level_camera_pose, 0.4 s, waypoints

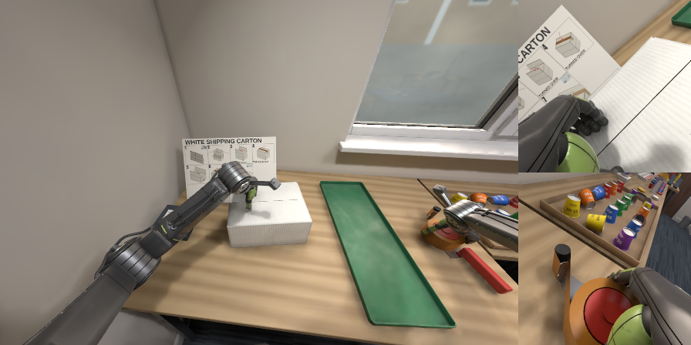R 688 581 379, 0 97 23, 100 0 2, 96, tips 17 -11 123, 23 114 121, 5 107 125, -13 103 121, -28 101 104. L -29 469 437, 1 100 0, -16 0 -99, 57, tips 15 -13 124, 20 -85 125, 4 -84 125, -12 -86 122, -28 -88 109. Base. Head -5 38. Camera 617, 0 61 79, 100 0 0
R672645345500597523600500502096t500500500i500500500m500500500r500500500l500500500 L493617359501600500484500401057t500500500i500500500m500500500r500500500l500500500 B500500500 E500500

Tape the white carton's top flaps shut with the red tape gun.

R673638345499597523600501502088t497527502i498469508m500487501r500494501 L493620359500600499485499401061t500503501i500501500m500499501
